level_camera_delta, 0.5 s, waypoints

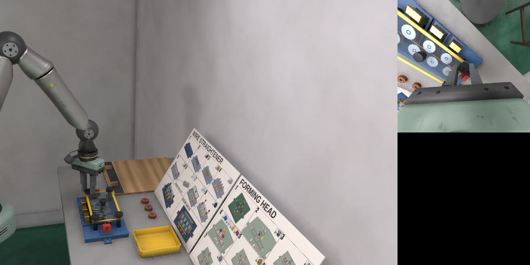R -347 744 1413, 0 100 0, -90 0 43, 27. Base. Camera 807, 2 33 94, 100 -7 0

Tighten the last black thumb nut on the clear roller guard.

R500495500500501500515 B500500500
